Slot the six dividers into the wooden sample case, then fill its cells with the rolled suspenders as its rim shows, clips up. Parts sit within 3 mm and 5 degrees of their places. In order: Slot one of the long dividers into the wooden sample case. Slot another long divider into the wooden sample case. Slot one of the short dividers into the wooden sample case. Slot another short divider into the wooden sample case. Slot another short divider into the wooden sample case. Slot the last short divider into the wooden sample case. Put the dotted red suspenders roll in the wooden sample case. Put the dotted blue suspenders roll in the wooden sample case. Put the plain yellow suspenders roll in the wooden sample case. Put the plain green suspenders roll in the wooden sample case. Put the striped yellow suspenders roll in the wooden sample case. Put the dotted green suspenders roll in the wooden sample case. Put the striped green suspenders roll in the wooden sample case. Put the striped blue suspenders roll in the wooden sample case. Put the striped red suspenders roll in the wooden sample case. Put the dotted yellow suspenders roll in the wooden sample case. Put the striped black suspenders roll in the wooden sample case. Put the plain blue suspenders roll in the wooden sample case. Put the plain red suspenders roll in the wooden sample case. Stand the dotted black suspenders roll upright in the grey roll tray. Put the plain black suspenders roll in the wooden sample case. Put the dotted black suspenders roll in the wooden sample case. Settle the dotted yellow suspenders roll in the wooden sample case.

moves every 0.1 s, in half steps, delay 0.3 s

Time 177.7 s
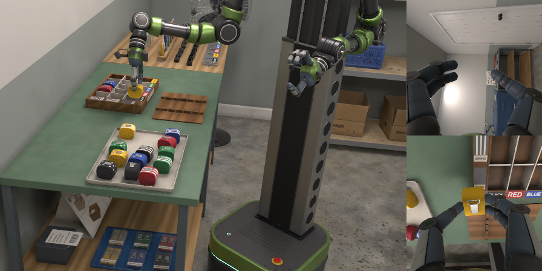C527 R454687719500600501507499600033t500474645i512525646m488525646e540636750 L582631613431484429497598480056t500537635i512465635m488464636e675621724

R505500686502506499500
R505504684502506499500
R503506672
R504510651
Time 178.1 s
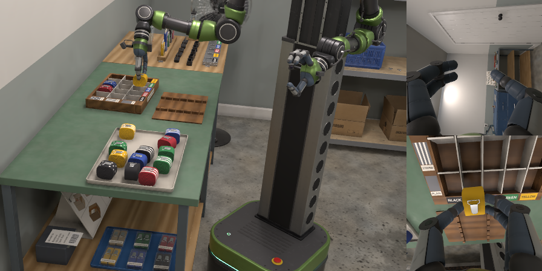C527 R455687750500600501511499599033t500474645i512525646m488525646e542636756 L582631613431484429497598480056t500537635i512465635m488464636e675621724

R502512610500502500500
R504512563
R501508525
R502504506
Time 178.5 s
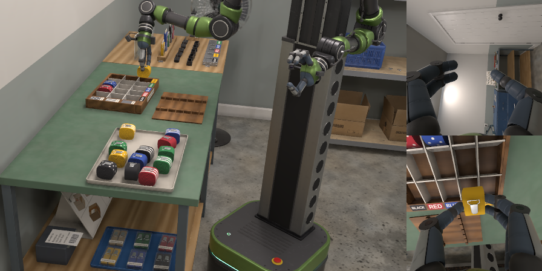C527 R456688779500600501513499599033t500474645i512525646m488525646e538635762 L582631613431484429497598480056t500537635i512465635m488464636e675621724

R502500499502500501500
hold
hold
hold
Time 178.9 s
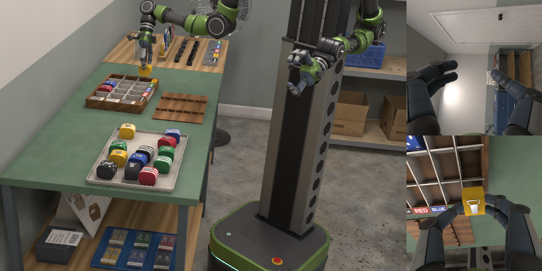C527 R456690787500600500514500599033t500474645i512525646m488525646e535634765 L582631613431484429497598480056t500537635i512465635m488464636e675621724

R501522498502500499500
R501546498
R501562496502502499500
R501560498
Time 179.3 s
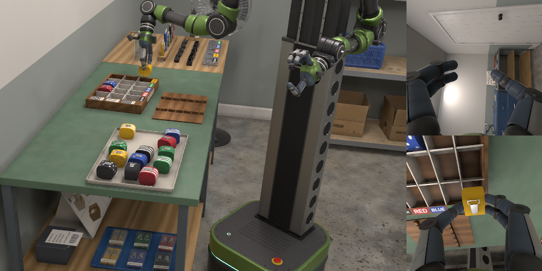C527 R456690787500600501514499599033t500474645i512525646m488525646e536634765 L582631613431484429497598480056t500537635i512465635m488464636e675621724

R501546498
R502530499
R502516499
hold
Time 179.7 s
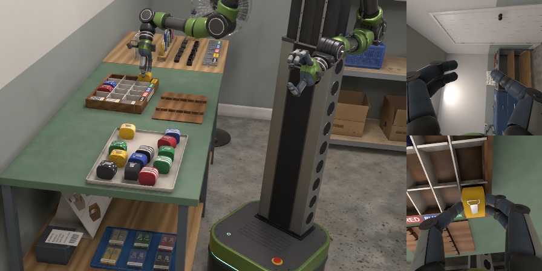C527 R456700786501600502515498599033t500474645i512525646m488525646e535634765 L582631613431484429497598480056t500537635i512465635m488464636e675621724

hold
hold
hold
hold
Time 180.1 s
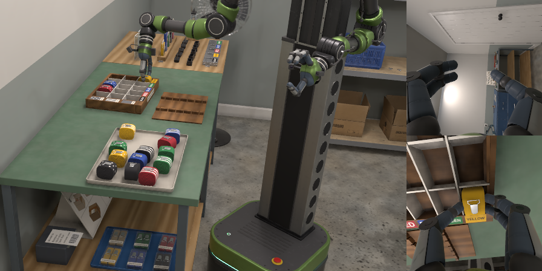C527 R456704786500600502515498599033t500474645i512525646m488525646e535634765 L582631613431484429497598480056t500537635i512465635m488464636e675621724

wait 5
Rt500504499i500496499m500496499
Rt500501500i500499500m500499500
Rt500499500i500502500m500502500
Rt500498500i500503500m500503500
Rt500497500i500503500m500503500
Rt500498500
Ri500502500
Rt500499500m500501500
R502496499
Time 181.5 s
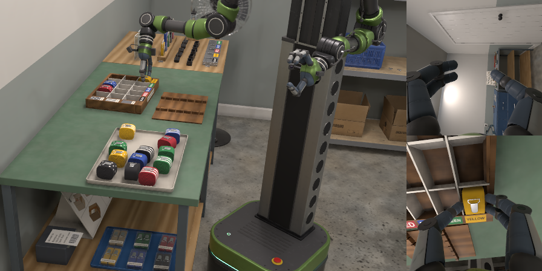C527 R456704786500600502515498599040t500471645i512528647m488528646e535634765 L582631613431484429497598480056t500537635i512465635m488464636e675621724

R502490499
R502480499
R502468499
R505460482
R512458455
R521468413500498500500
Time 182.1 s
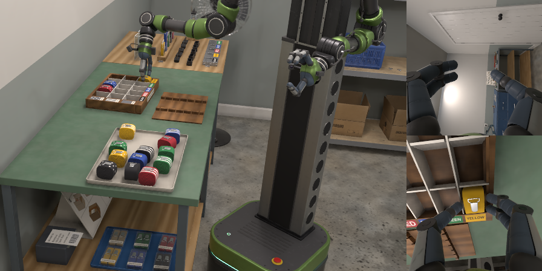C527 R456702786500600502515498599042t500470645i512529647m488529646e535634765 L582631613431484429497598480056t500537635i512465635m488464636e675621724

R530478373
R536490344500496500500
R540496328
R542500326498496501500
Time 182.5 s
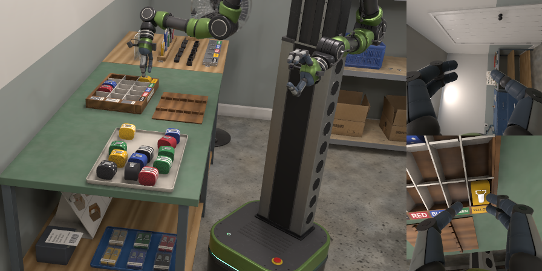C527 R457696780500600502515498599042t500470645i512529647m488529646e539635762 L582631613431484429497598480056t500537635i512465635m488464636e675621724

R541500324
R539500324498496501500
R539500324498496501500
R539502324496496501500
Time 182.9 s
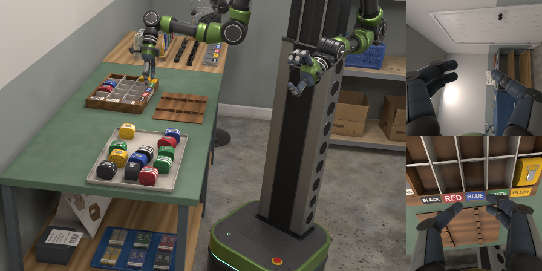C527 R463695752500600503513497599042t500470645i512529647m488529646e550637755 L583631613431484429497598480056t500537635i512465635m488464636e675621724

R539502324496496499500
R539502324496496499500
R539502323498494501500
R539502323498494501500
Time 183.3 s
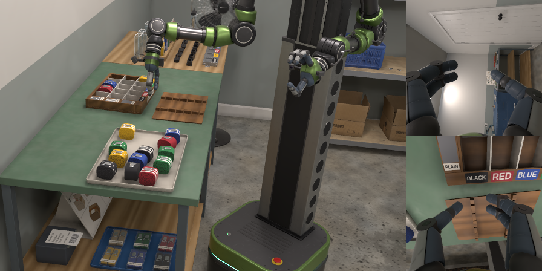C527 R469695723500600503510497599042t500470645i512529647m488529646e556638753 L583631613431484429497598480056t500537635i512465635m488464636e675621724

R539500323
R539500323496496501500
R539500323496496501500
R539500323
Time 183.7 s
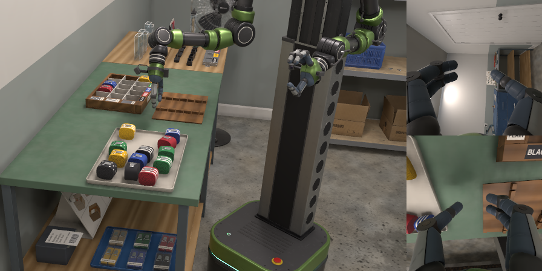C527 R476696693500600503507497600042t500470645i512529647m488529646e552637751 L583631613431484429497598480056t500537635i512465635m488464636e675621724

R539500323498496499500
R539502323
R539502323498496501500
R536506336
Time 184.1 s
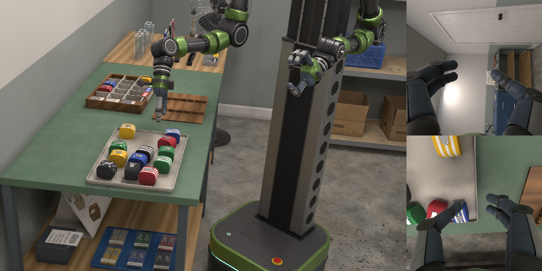C527 R482696663500600502505498600042t500470645i512529647m488529646e544636740 L582631613431484429497598480056t500537635i512465635m488464636e675621724

R531508360
R523510400498498501500
R513510444
R505508480
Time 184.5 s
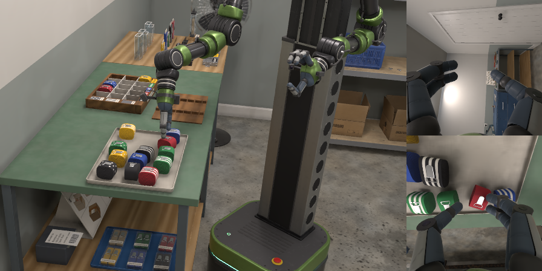C527 R488697633500600502503498600042t500470645i512529647m488529646e536629721 L582631613431484429497598481056t500537635i512465635m488464636e675621724

hold
hold
R499500502
hold
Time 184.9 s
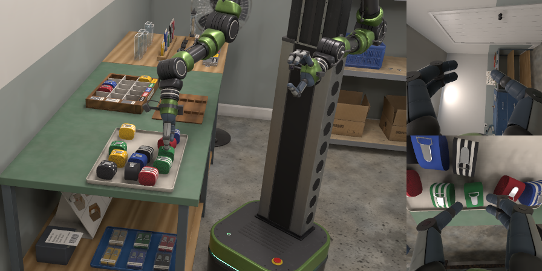C527 R491699620500600502502498600042t500470645i512529647m488529646e533623710 L583631613431484429497598481056t500537635i512465635m488464636e675620724

hold
hold
hold
hold
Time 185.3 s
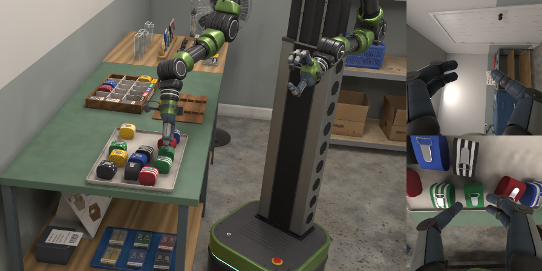C527 R491699620500600501502499600042t500470645i512529647m488529646e533623710 L583631613431484429497598480056t500537635i512465635m488464636e675620724

R499498504
hold
hold
hold
R501510504t500498500i500502500m500502500
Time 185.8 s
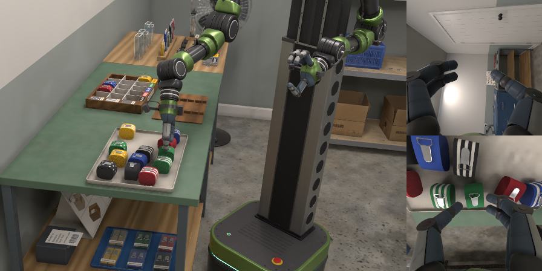C527 R491699620500600501502499600042t500470645i512529647m488529646e533623710 L583631613431484429497598480056t500537635i512465635m488464636e675620724

R499520504500498500500
R499528504i500501500
R499528502
hold
R501510502
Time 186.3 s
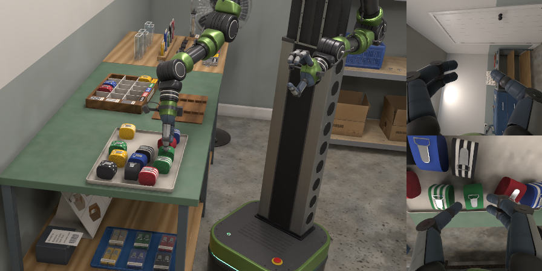C527 R491701621500600502502498600045t500469645i512531647m488530646e533623710 L583631613431484429497598480056t500537635i512465635m488464636e675621724

hold
hold
hold
Rt500504500i500496500m500496500
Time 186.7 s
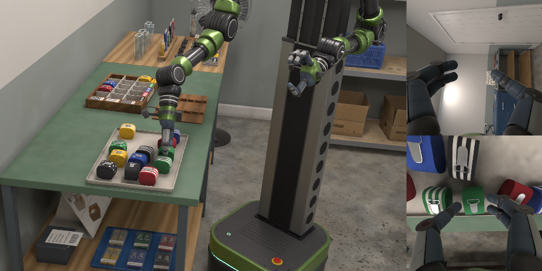C527 R490705621500600502501498600045t500468645i512531647m488531646e532622709 L583631613431484429497598480056t500537635i512465635m488464636e675621724

R501500502i500495500m500495500
Rt500504500i500495500
Rt500504500i500495500m500495500
Rt500504500i500495500m500495500
R501496502t500499500i500499500m500499500
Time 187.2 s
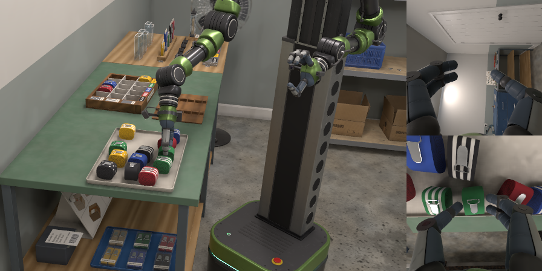C527 R490705621500600502501498600040t500471645i512528647m488528646e532622709 L583631613431484429497598480056t500537635i512465635m488464636e675620724

R501478502t500503499i500498499m500498499
R501456502t500507498i500495498m500496498
R501430502t500511497i500493498m500494498
R500416508
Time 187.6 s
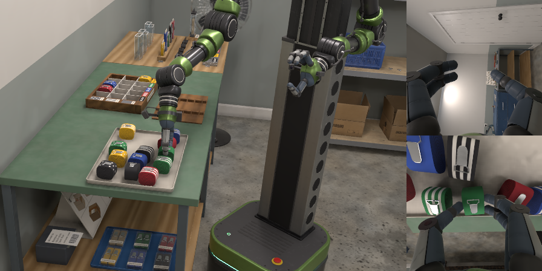C527 R490705621500600502501498600036t500472645i512525647m488525647e532622709 L583631613431484429497598480056t500537635i512465635m488464636e675620724

R493422541m500493499
R482440582i500493498
R472466627500502500500
R463482654
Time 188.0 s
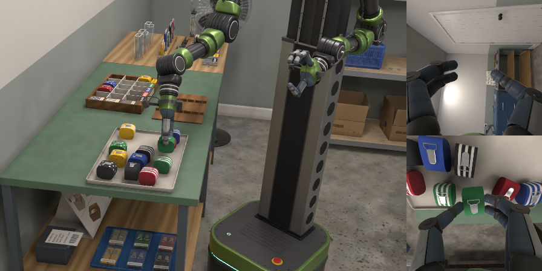C527 R490694621500600501501499600033t500474645i512525646m488525646e533624711 L583631613431484429497598480056t500537635i512465635m488464636e675620724

R459492670500504500500
R458496674
R458498674502504499500
R458500674502504499500
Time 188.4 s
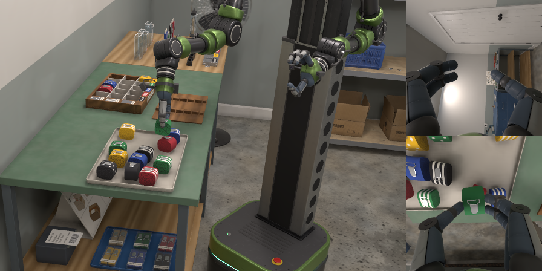C527 R485688642499600501502499600033t500474645i512525646m488525646e537631725 L583631613431484429497598480056t500537635i512465635m488464636e675620724

R460500674502506499500
R461500676502506499500
R459500676502506499500
R459502676
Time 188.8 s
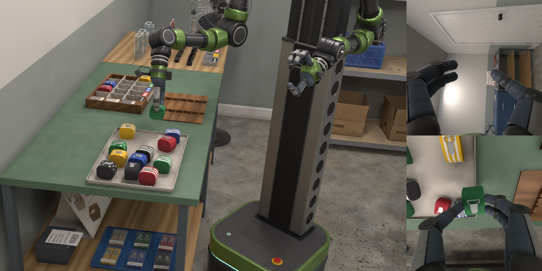C527 R478687671500600501505499600033t500474645i512525646m488525647e544636742 L582631613431484429497598480056t500537635i512465635m488464636e675621724

R458502674502506499500
R458500674
R458500674502506499500
R456500675
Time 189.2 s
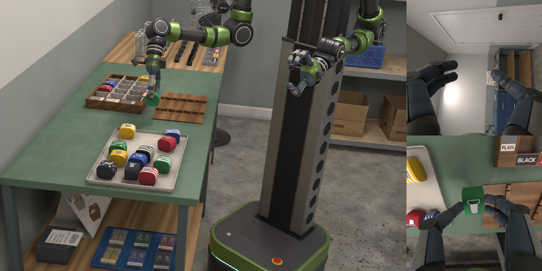C527 R471687701500600501508499600033t500474645i512525646m488525647e551637751 L582631613431484429497598480056t500537635i512465635m488464636e675621724

R457500677502504501500
R457500677502504501500
R457502677502504501500
R458504672502504499500
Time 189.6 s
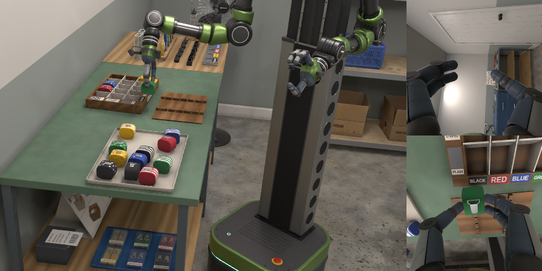C527 R464688730501600500511500599033t500474645i512525646m488525647e552637753 L582631613431484429497598480056t500537635i512465635m488464636e675621724

R462510652502504499500
R469512625
R481512580
R491510540
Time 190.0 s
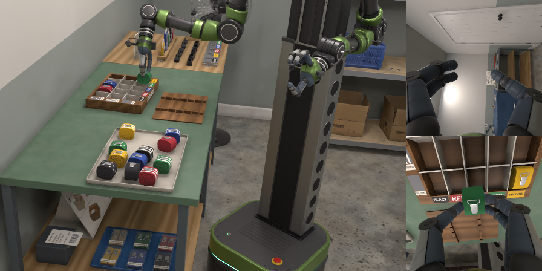C527 R457688759500600501513499599033t500474645i512525646m488525647e545637756 L582631613431484429497598480056t500537635i512465635m488464636e675621724

hold
hold
R502500499
hold
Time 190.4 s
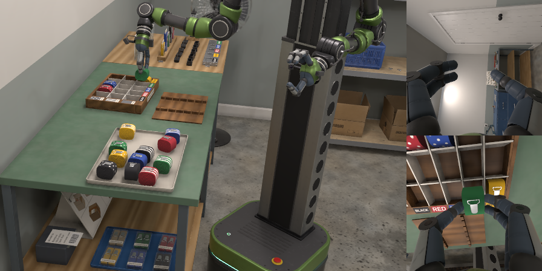C527 R454690773500600501514499599033t500474645i512525646m488525647e538635760 L582631613431484429497598480056t500537635i512465635m488464636e675621724

hold
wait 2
R503498497
hold
hold
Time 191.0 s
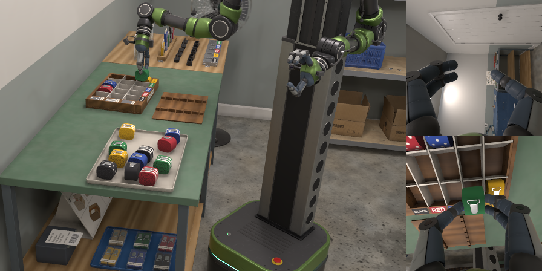C527 R454691773500600501514499599033t500474645i512525646m488525647e538635761 L582631613431484429497598480056t500537635i512465635m488464636e675621724

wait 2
R502520499502500499500
R500540500
R502556499
R500556500
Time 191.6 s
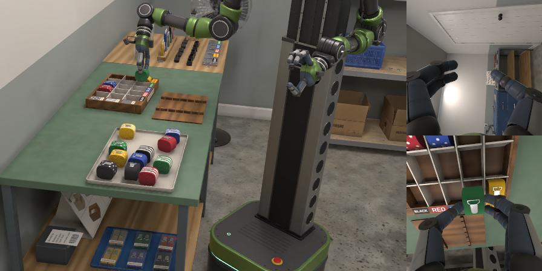C527 R454691772500600501514499599033t500474645i512525646m488525647e538635760 L582631613431484429497598480056t500537635i512465635m488464636e675621724

R502546499
R502532499
R502516499
hold
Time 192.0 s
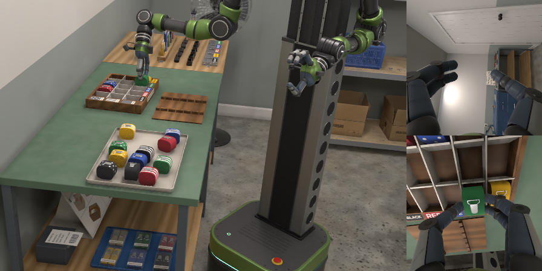C527 R454699772501600502514498599033t500474645i512525646m488525647e537635760 L582631613431484429497598480056t500537635i512465635m488464636e675621724

hold
hold
hold
hold
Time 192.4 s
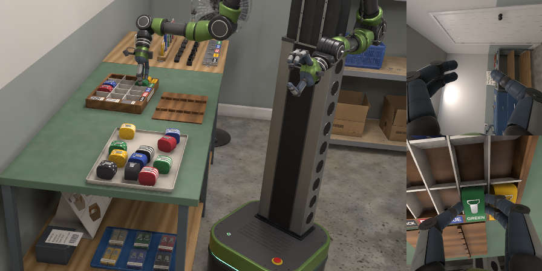C527 R454703772501600502514498599033t500474645i512525646m488525647e537635761 L582631613431484429497598480056t500537635i512465635m488464636e675621724

hold
Rt500504499i500496499m500496499
Rt500501500i500499500m500499500
Rt500498500i500502500m500502500
hold
R502496499
R502490499
R502480499
R502468499i500501500m500501500
R501460483
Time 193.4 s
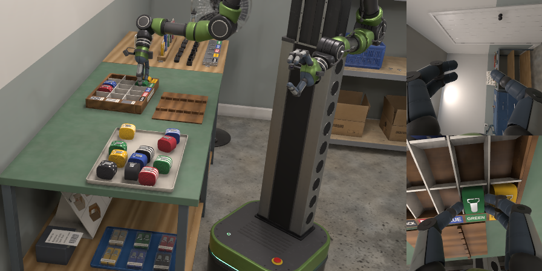C527 R454703772501600502514498599038t500472645i512526646m488527647e537635761 L582631613431484429497598480056t500537635i512465635m488464636e675621724

R503460451t500500501
R503468408t500499501
R503480364500498500500
R500490334500496500500
